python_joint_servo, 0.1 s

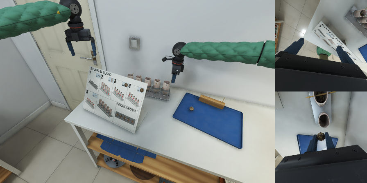R joints 100 44 -108 94 97 -79 154, 844 -244 171, 0 0 -100, 96 -26 0, 26. L joints 105 50 -92 97 -79 98 -133, 806 299 374, 0 0 -100, 0 -100 0, 110. Torso joints 725. Base. Camera 152 1 635, 77 0 -63, 0 -100 0
right.servo_j([1.752, 0.764, -1.880, 1.648, 1.686, -1.371, 2.692])
right.gripper.move(0.026)
left.servo_j([1.841, 0.880, -1.613, 1.695, -1.386, 1.709, -2.318])
left.gripper.move(0.110)
torso.move(0.725)
base.move(0.000, 0.000, 0.000)

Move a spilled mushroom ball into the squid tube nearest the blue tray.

right.servo_j([1.738, 0.700, -1.864, 1.583, 1.696, -1.378, 2.761])
right.gripper.move(0.024)
left.servo_j([1.841, 0.881, -1.613, 1.697, -1.386, 1.709, -2.317])
